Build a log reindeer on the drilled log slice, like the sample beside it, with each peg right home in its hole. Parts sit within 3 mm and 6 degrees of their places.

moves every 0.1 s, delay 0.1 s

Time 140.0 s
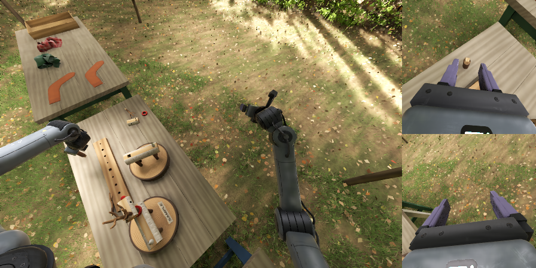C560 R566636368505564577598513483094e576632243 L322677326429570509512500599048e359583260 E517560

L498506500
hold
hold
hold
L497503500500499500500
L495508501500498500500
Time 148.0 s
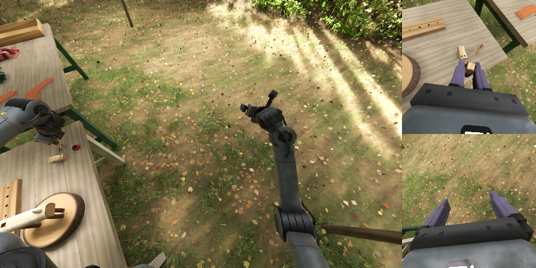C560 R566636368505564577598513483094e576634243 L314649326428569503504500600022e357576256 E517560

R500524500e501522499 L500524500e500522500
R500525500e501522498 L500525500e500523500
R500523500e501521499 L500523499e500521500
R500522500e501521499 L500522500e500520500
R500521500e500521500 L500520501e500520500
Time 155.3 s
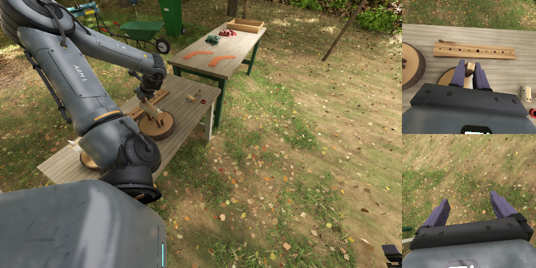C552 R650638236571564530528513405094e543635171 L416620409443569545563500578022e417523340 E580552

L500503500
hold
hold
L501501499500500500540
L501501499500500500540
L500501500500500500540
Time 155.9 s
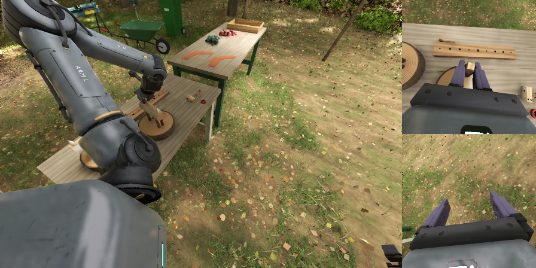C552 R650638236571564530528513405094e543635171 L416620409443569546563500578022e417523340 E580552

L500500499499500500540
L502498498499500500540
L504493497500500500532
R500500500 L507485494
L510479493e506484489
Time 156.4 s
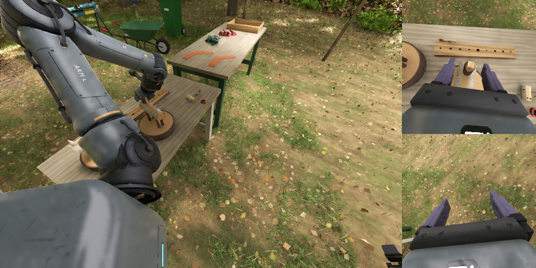C552 R650638236571564530528513405094e543635171 L418617408443569545563500578062e417522339 E580552

L514475496500501499500e513479488
L518475502499503499500
L524486514498506499500
L529500526498508499500
L535511533497511498500
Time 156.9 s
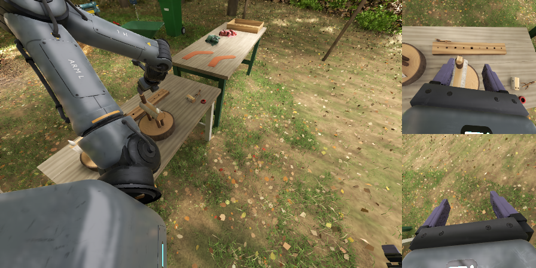C552 R649638236571564530528513405094e543635171 L429609412448571548569501573065e423517338 E580552

L539517537497513497500
L540520536498514497500
L541522535499515497500
L542522533499515497500
L542522532500514498500
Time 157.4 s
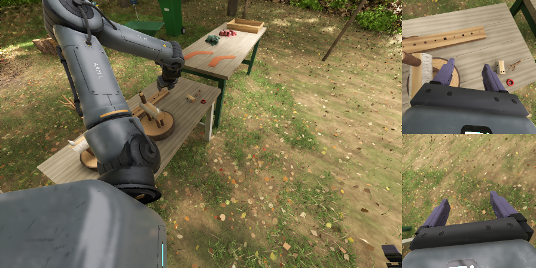C552 R650638236571564530528513405094e543635171 L451619432466576556585500552065e430527351 E580552

L543523532501513498500
L544524530501513498500
L544525528501514499500
L544526526502513500500
L545527525503512500500
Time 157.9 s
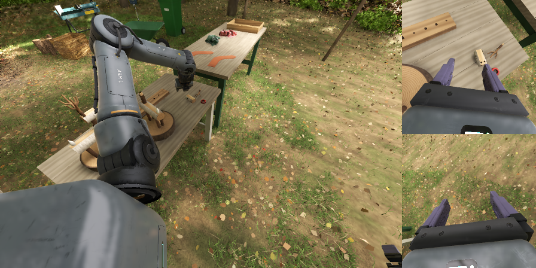C552 R650638236571564530528513405094e543635171 L475633448482575563595498530065e440541363 E580552

L545528523503512500500
L544529521504512501500
L542531519504511501500
L538534516504510502500
L533533512504508502500
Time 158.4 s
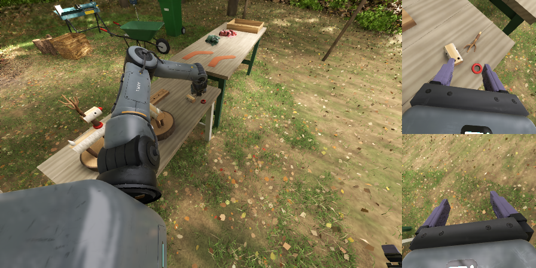C552 R650638236571564530528513405094e543635171 L498649460494572570600499509065e449564371 E580552

L522528507503505501500
L512520504502503500500
L506510502
hold
hold
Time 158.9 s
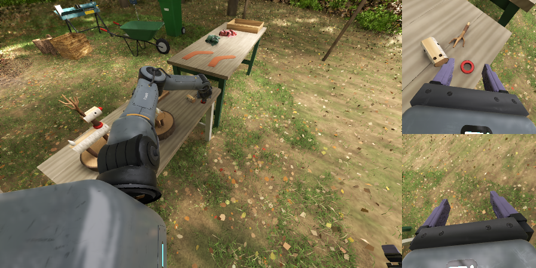C552 R650638236571564530528513405094e543635171 L505659462497569572600500504065e452575372 E580552

hold
L500505502
L499511504
L499517507
L500522509500500501500
L500520509
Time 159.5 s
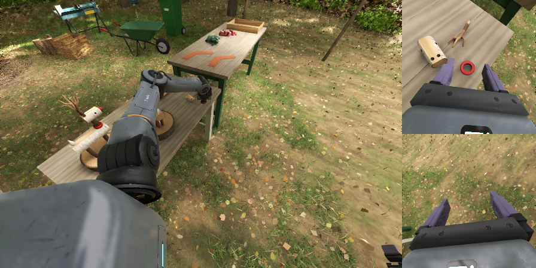C552 R650638236571564530528513405094e543635171 L504664465497569572600500504065e454583372 E580552

L500516507
L500510505
L500506503
hold
hold
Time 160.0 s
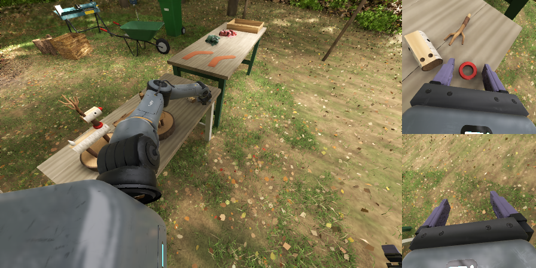C552 R650638236571564530528513405094e543635171 L504671467497569572600500504065e456588371 E580552

hold
L500500500500500500460
L500500500500500500460
L500500500500500500460
hold
L500500500500500500460
L500500500500500500460
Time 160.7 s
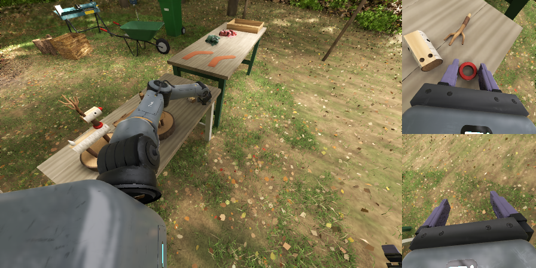C552 R650638236571564530528513405094e543635171 L504671467497569572600500504041e456588371 E580552

L500500500500500500490
L500500500500500500490
L500498500500500500490
L500495500
L501488500
L502480500500501499500
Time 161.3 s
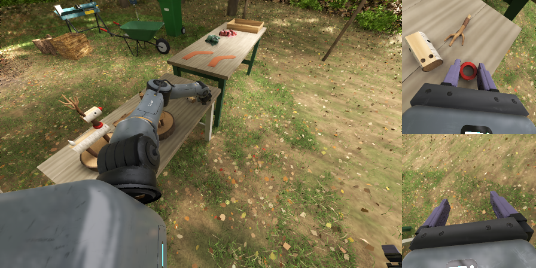C552 R650638236571564530528513405094e543635171 L505668467497569572600500504040e455586372 E580552

L509473501499502496500
L520468502499502492500
L532466502499504488500
L541466502499505485500
L546465502499506483500
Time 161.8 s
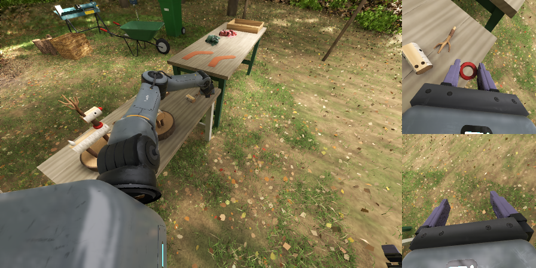C552 R650638236571564530528513405094e543635171 L518651468513569571599483498040e454579372 E580552

L546466501499506482500
L545464500499506482500
L543461499499507482500
L540458498500507482500
L538456496500507482500
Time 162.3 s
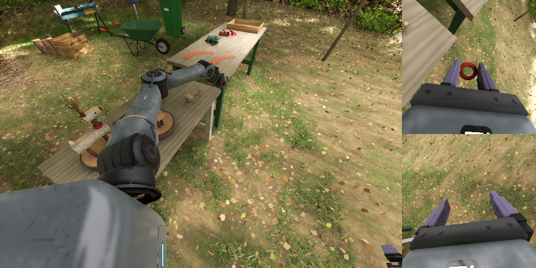C552 R650638236571564530528513405094e543635171 L542630468544561566586451487040e455578372 E580552

L536454494500507482500
L535454493500507483500
L533452493501507483500
L531451491501507482500
L527450489500507482500
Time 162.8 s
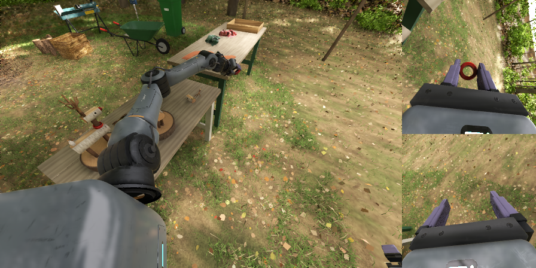C552 R650638236571564530528513405094e543635171 L561604464569541559563426477040e456578373 E580552

L524448487500507483500
L522448487501507483500
L520447486501507483500
L518447484501508482500
L514446482501508482500
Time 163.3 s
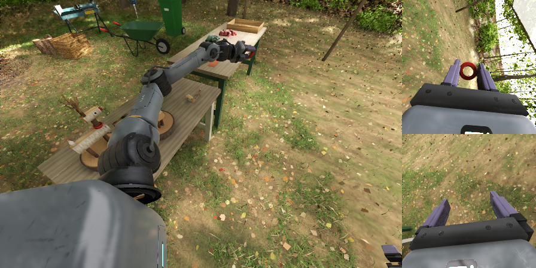C552 R650638236571564530528513405094e543635171 L572575457586514549532410469040e457578373 E580552

L511446481500508483500
L509445481500507483500
L507445479501507482500
L503447478501508483500
L499447477500508483500e498497500
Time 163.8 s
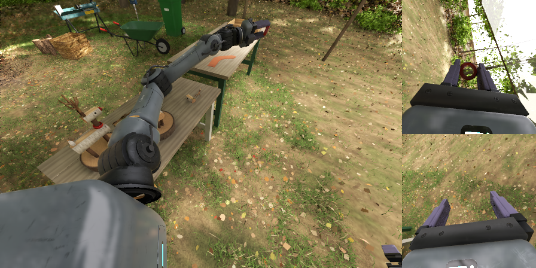C552 R650638236571564530528513405094e543635171 L577545445592484536497406466040e457577373 E580552

L496447476500508482500e498497500
L494448476500509483500
L491449475500509483500
L488449473500508483500
L485451473500508483500
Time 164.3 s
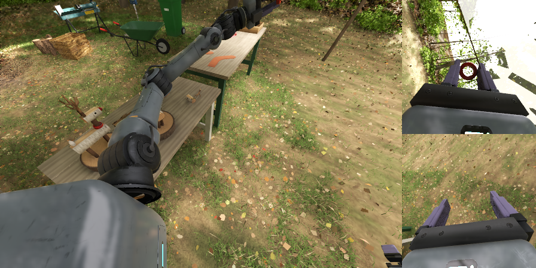C552 R650638236571564530528513405094e543635171 L573516431587455522462413469040e457577373 E580552

L481452473499509483500
L478454473499510483500
L476457473500510484500
L473458472500509484500
L470459472499509484500
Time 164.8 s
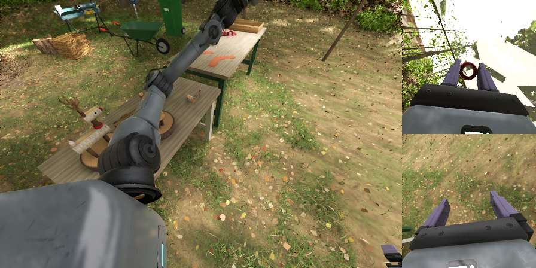C552 R650638236571564530528513405094e543635171 L560491416571430508432429480040e458581372 E580552

L467462473499510484500
L464463473499511483500
L462466474499511484500
L460468474499510484500
L458472475499510484500e507510498
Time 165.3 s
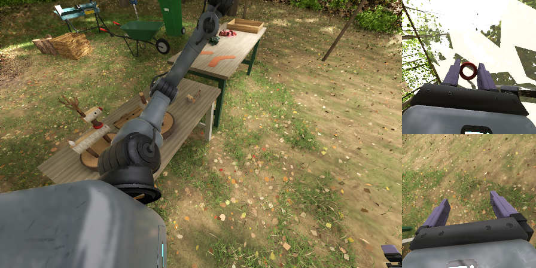C552 R650638236571564530528513405094e543635171 L540471401547412498412453497040e463587372 E580552

L455474476500511484500
L453477477500511485500
L451480478499510485500
L449483479499511484500
L448486481500511484500
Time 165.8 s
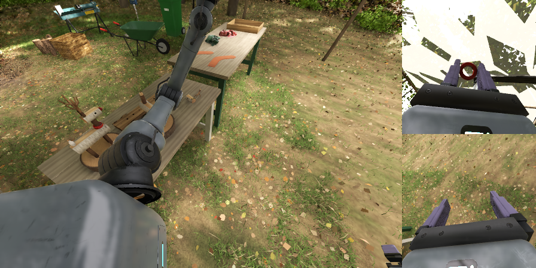C552 R650638236571564530528513405094e543635171 L514459388518402492403481516040e469593370 E580552

L446489483500511485500
L445493484500511485500
L445496486499510484500
L444499487499510484500e513506496
L445503489500511485500e512505496
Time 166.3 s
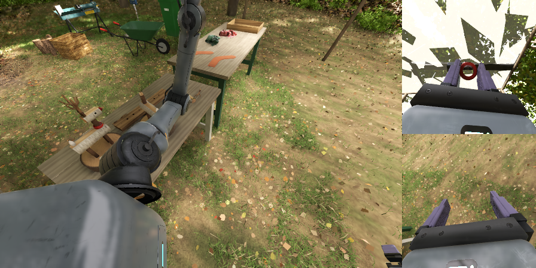C552 R650638236571564530528513405094e543635171 L483455379487401492407510536040e476597368 E580552

L444506491500511484500e513504496
L445509493500510484500e516503495
L445513495500510484500e516503495
L446516497500510484500
L448519498500510484500
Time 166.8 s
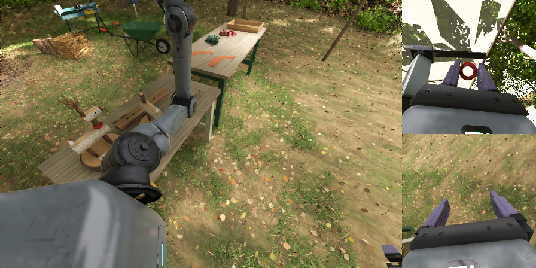C552 R650638236571564530528513405094e543635171 L453461376457410498423535553040e484599366 E580552

L449522499501509483500
L451525501501509483500
L452528503500509483500
L455530504500509484500
L457533506501509484500
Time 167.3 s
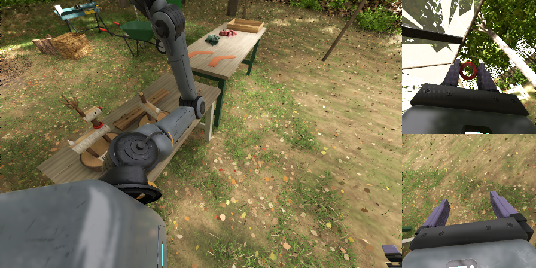C552 R650638236571564530528513405094e543635171 L426475376432427507448555565040e493599362 E580552

L460535507501509483500
L463537507500508483500e513494495
L465539509500508483500e511494496
L468541510501508483500e513493495
L471543510501508482500e514492495
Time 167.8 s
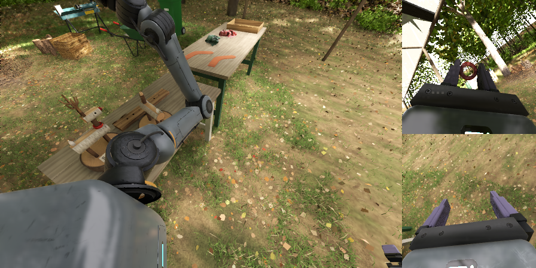C552 R650638236571564530528513405094e543635171 L406497380414452518479565573040e501596360 E580552

L474544510500508482500
L481534509500506486500
L492515504
hold
L500500500
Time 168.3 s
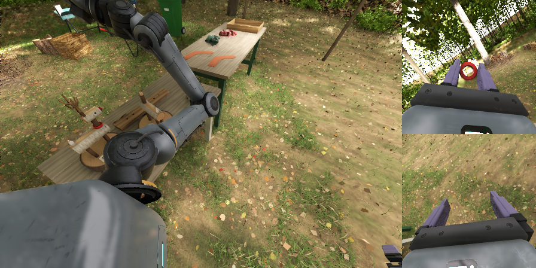C552 R650638236571564530528513405094e543635171 L398510384408469525498567574040e505593358 E580552

hold
L496510503500502496500
L489529508501505489500
L486543512501506484500
L488548513500506482500
L491548513500507482500
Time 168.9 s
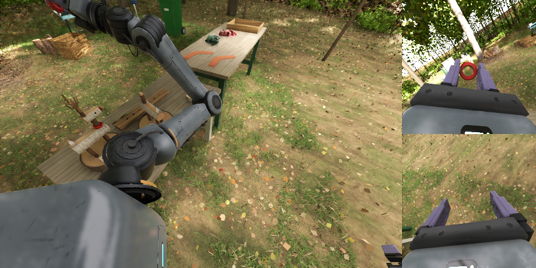C552 R650638236571564530528513405094e543635171 L393524388406485531514565574040e509589357 E580552

L493548513501507482500
L496548513501506482500
L501546513500506482500e508488497
L505546513500506482500
L508546514500506482500
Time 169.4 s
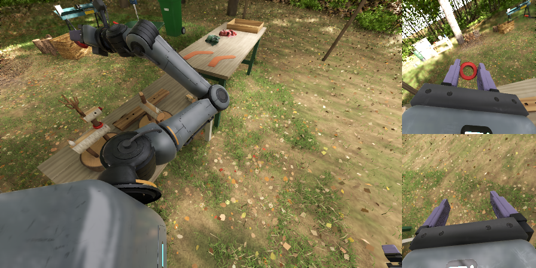C552 R650638236571564530528513405094e543635171 L391550395411516543544554572040e514581354 E580552

L510546513500506482500
L511544513500506482500
L514543512500505482500
L519541512500505482500
L524538512500506482500
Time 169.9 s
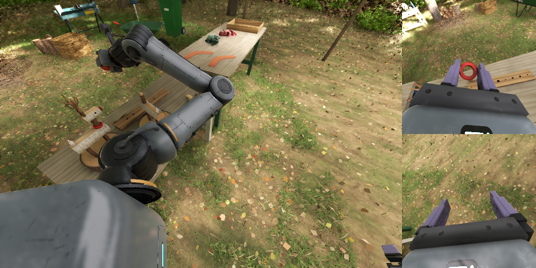C552 R650638236571564530528513405094e543635171 L398575402426544552567534566040e516572353 E580552

L526537511500506482500
L527536510500505482500
L527536510500505482500
L524534509499505484500e496488502
L519531508499504487500
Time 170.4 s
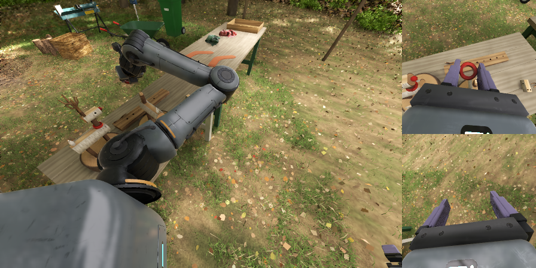C552 R650638236571564530528513405094e543635171 L412596408451565558580509559040e517563352 E580552

L512525505500502491500
L506517502
L501509500500501499500
hold
hold
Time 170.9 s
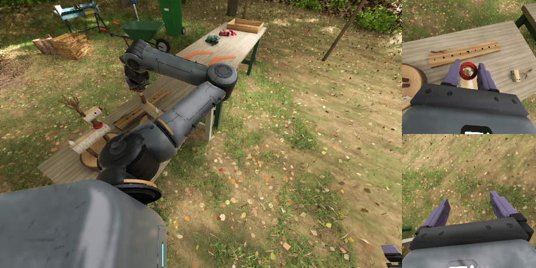C552 R650638236571564530528513405094e543635171 L417606410460570560583500556040e516563352 E580552

L500500500
hold
L500501500
L500502500
L500505500500499500500
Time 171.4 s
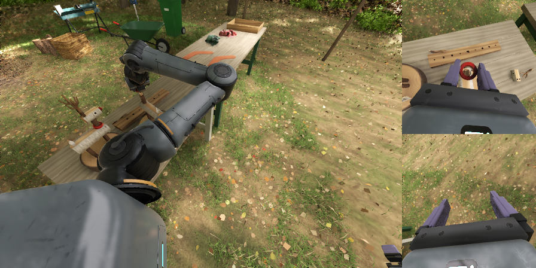C552 R650638236571564530528513405094e543635171 L417606410460570560583500556040e516563352 E580552

L500509500
L500512500
L499512500
L500511500
L500510500
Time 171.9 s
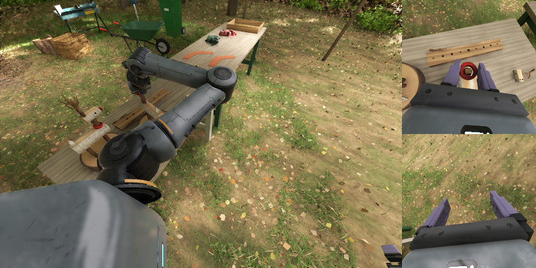C552 R650638236571564530528513405094e543635171 L416612410459570559582500557040e517566352 E580552

L500511500
L500514500
L500518500
L500521500
L500520500
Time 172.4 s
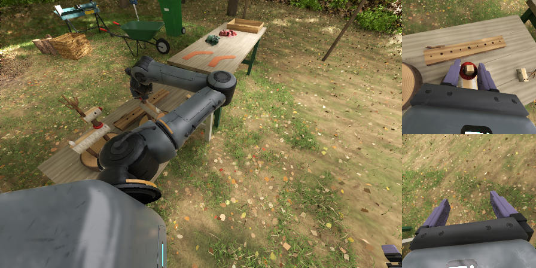C552 R650638236571564530528513405094e543635171 L416621410459570559582500557040e517570352 E580552

L500517500
L501512500
L501507500
L500503500
hold
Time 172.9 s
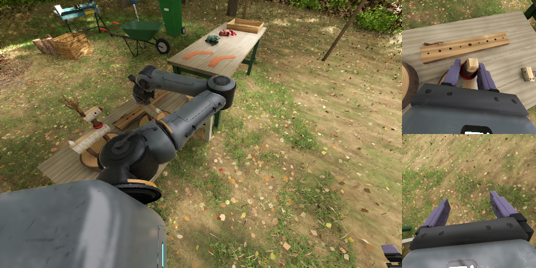C552 R650638236571564530528513405094e543635171 L416626410459569559582500557040e518572352 E580552

hold
L500501500499500500528
hold
hold
hold
hold
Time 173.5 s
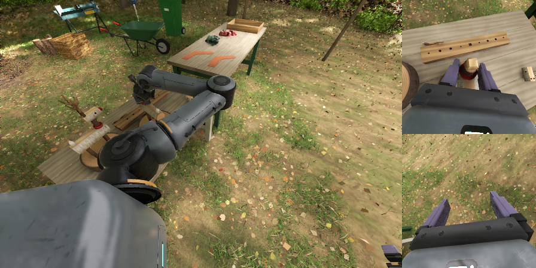C552 R650638236571564530528513405094e543635171 L416627410459570559582500557059e517572352 E580552

hold
hold
hold
L501499498
L503498496
L506496492
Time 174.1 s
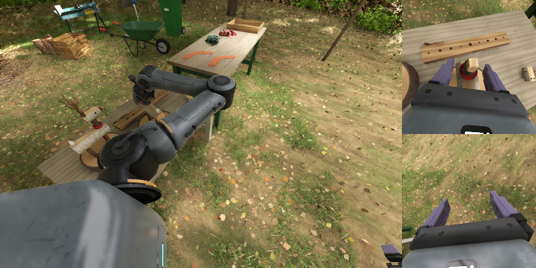C552 R650638236571564530528513405094e543635171 L417626409459570559582500557068e518572351 E580552

L509493486
L512491483
L516490481
L520492487
L525495500500499500500
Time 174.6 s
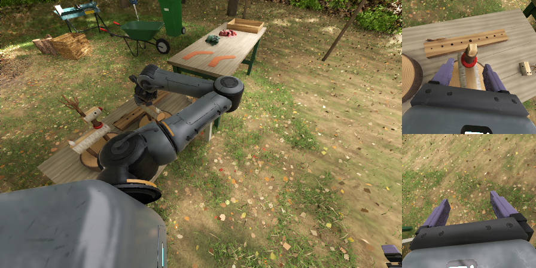C552 R650638236571564530528513405094e543635171 L424622401459570559582500557068e526570343 E580552

L529500515501498500500
L532506528501497500500
L532511536
L532513538500498501500
L532515538501497501500
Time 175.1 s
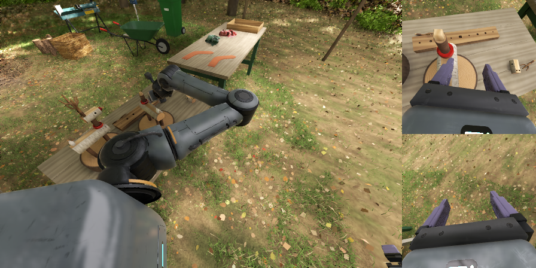C552 R650638236571564530528513405094e543635171 L440624414457569558580500559068e533577334 E580552

L532515537501497500500
L532516537501498500500
L532517537501498500500
L532518537500498500500
L531519536500497501500
